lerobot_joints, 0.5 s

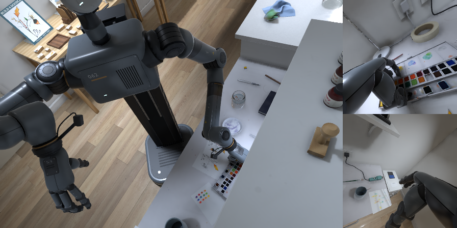R joints 76 69 -42 116 -107 94 -121, 494 -107 1258, 0 0 -100, 100 0 0, 96, tips 17 -13 122, 29 106 123, 6 107 125, -18 107 121. L joints -21 40 -26 101 -14 -59 98, 387 388 750, 4 -6 -100, -60 -80 2, 16, tips 17 -25 107, 26 -72 108, 6 -44 74, -13 -40 66. Torso joints 755. Base. Camera 710 230 1796, -56 -9 -82, 17 96 -22
{"right_j1.pos": 75.6, "right_j2.pos": 69.5, "right_j3.pos": -41.6, "right_j4.pos": 115.9, "right_j5.pos": -106.5, "right_j6.pos": 94.0, "right_j7.pos": -120.8, "right_grip.pos": 100, "right_thumb_x.pos": 16.8, "right_thumb_y.pos": -12.7, "right_thumb_z.pos": 121.9, "right_index_x.pos": 29.1, "right_index_y.pos": 106.0, "right_index_z.pos": 123.5, "right_middle_x.pos": 5.6, "right_middle_y.pos": 107.0, "right_middle_z.pos": 124.6, "right_ring_x.pos": -18.0, "right_ring_y.pos": 106.8, "right_ring_z.pos": 121.1, "left_j1.pos": -20.7, "left_j2.pos": 40.1, "left_j3.pos": -26.1, "left_j4.pos": 101.3, "left_j5.pos": -13.8, "left_j6.pos": -59.4, "left_j7.pos": 98.1, "left_grip.pos": 17, "left_thumb_x.pos": 17.3, "left_thumb_y.pos": -25.2, "left_thumb_z.pos": 107.2, "left_index_x.pos": 26.3, "left_index_y.pos": -72.3, "left_index_z.pos": 108.4, "left_middle_x.pos": 5.6, "left_middle_y.pos": -43.8, "left_middle_z.pos": 74.2, "left_ring_x.pos": -13.1, "left_ring_y.pos": -39.9, "left_ring_z.pos": 66.0, "t1.pos": 755.4, "forward.pos": 0.0, "left.pos": 0.0, "turn_left.pos": 0.0}

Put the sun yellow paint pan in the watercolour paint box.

{"right_j1.pos": 75.6, "right_j2.pos": 69.5, "right_j3.pos": -41.6, "right_j4.pos": 116.0, "right_j5.pos": -106.5, "right_j6.pos": 94.0, "right_j7.pos": -120.8, "right_grip.pos": 100, "right_thumb_x.pos": 16.8, "right_thumb_y.pos": -12.7, "right_thumb_z.pos": 121.9, "right_index_x.pos": 29.1, "right_index_y.pos": 105.9, "right_index_z.pos": 123.5, "right_middle_x.pos": 5.6, "right_middle_y.pos": 107.0, "right_middle_z.pos": 124.6, "right_ring_x.pos": -18.0, "right_ring_y.pos": 106.8, "right_ring_z.pos": 121.1, "left_j1.pos": -21.6, "left_j2.pos": 40.8, "left_j3.pos": -25.4, "left_j4.pos": 103.3, "left_j5.pos": -13.1, "left_j6.pos": -60.2, "left_j7.pos": 97.5, "left_grip.pos": 15, "left_thumb_x.pos": 17.2, "left_thumb_y.pos": -25.2, "left_thumb_z.pos": 107.2, "left_index_x.pos": 26.3, "left_index_y.pos": -67.3, "left_index_z.pos": 108.4, "left_middle_x.pos": 5.6, "left_middle_y.pos": -43.8, "left_middle_z.pos": 74.1, "left_ring_x.pos": -13.1, "left_ring_y.pos": -40.0, "left_ring_z.pos": 67.0, "t1.pos": 755.5, "forward.pos": -0.1, "left.pos": 0.0, "turn_left.pos": 0.0}
